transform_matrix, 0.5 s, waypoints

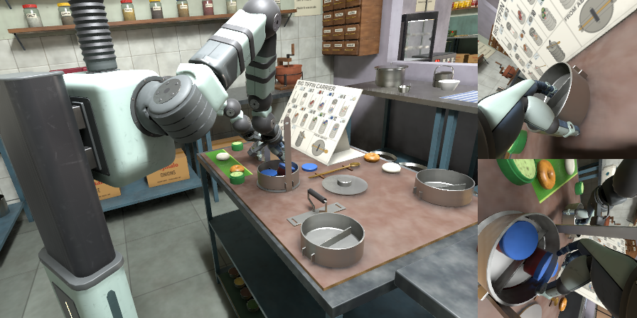R 528 -166 863, 30 -45 -84, 69 71 -13, 46, tips 12 -1 104, 13 79 105, 6 36 62, -8 34 55. L 666 7 812, 14 -1 -99, -99 0 -14, 66, tips 13 0 105, 20 -78 105, 5 -78 105, -8 -36 47. Base. Camera -303 -647 1268, 72 59 -37, 60 -79 -9
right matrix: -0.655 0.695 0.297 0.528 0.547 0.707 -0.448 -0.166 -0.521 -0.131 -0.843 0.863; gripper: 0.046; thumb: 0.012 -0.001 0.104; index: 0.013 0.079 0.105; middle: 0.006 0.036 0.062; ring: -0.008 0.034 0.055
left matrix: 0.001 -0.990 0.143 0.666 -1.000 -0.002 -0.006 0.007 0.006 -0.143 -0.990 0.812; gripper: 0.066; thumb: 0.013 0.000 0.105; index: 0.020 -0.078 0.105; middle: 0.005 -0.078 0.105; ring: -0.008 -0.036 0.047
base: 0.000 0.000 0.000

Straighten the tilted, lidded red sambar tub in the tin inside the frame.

right matrix: -0.651 0.697 0.301 0.531 0.552 0.707 -0.442 -0.167 -0.521 -0.121 -0.845 0.843; gripper: 0.045; thumb: 0.012 0.001 0.104; index: 0.013 0.078 0.105
left matrix: 0.001 -0.990 0.144 0.666 -1.000 -0.002 -0.005 0.007 0.005 -0.144 -0.990 0.811; gripper: 0.051; thumb: 0.014 -0.049 0.095; index: 0.018 -0.051 0.103; middle: 0.004 -0.052 0.100; ring: -0.008 -0.037 0.047
